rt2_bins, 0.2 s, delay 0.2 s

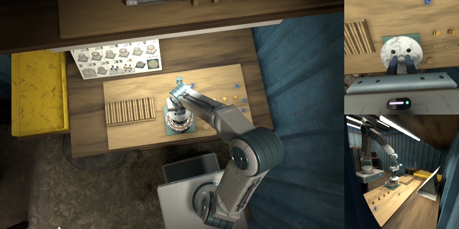R 489 38 139, 0 0 -100, -10 -100 0, 21. Base. Camera 284 122 1128, 18 -5 -98, -23 -97 0

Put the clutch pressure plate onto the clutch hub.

0 119 129 125 128 128 128 223 128 128 128
